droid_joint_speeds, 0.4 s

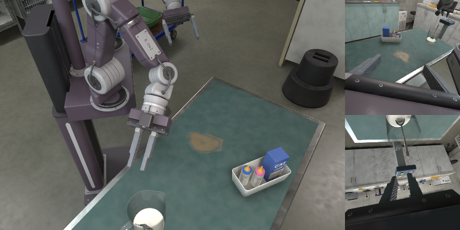R joints 43 6 133 -78 55 131, 144 -556 298, -39 -74 -55, 89 -46 0, 26. L joints 18 21 120 64 76 34, 391 57 296, 11 -88 -46, -99 -7 -10, 110. Torso joints 665. Camera 169 -984 929, 11 68 -72, 99 -16 0

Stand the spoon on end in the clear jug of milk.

done
